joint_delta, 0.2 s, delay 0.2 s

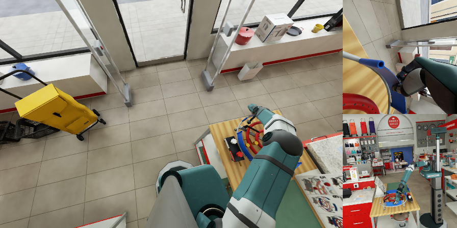R joints -39 75 60 3 -64, 656 456 109, 60 -20 -77, 6 98 -21, 0, tips 15 33 124, 21 44 118, 5 44 115. Torso joints 843. Base. Head 77 66. Camera -47 231 921, 9 40 -91, 98 -22 0

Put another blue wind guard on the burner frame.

R500509492499500501t503530487i498487491m502491493 B500500500
